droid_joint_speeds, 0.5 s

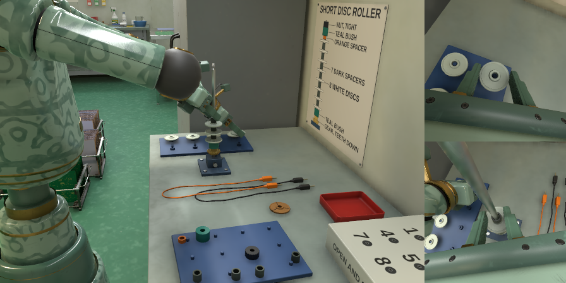R joints 76 14 -98 101 47 -84 -73, 516 44 174, 69 23 -69, 32 -95 1, 28. L joints 68 26 -96 72 34 -54 -83, 645 170 67, 72 0 -69, 0 -100 0, 51. Torso joints 375. Base. Camera 211 -945 501, 27 89 -37, 96 -29 0

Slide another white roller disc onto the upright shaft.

[0.01, 0.08, 0.02, 0.21, 0.06, -0.17, 0.11, 0.74, 0.29, 0.39, 0.09, 0.97, 0.44, -0.72, 0.19, 0.58, -0.001, 0.000, 0.000, 0.000]
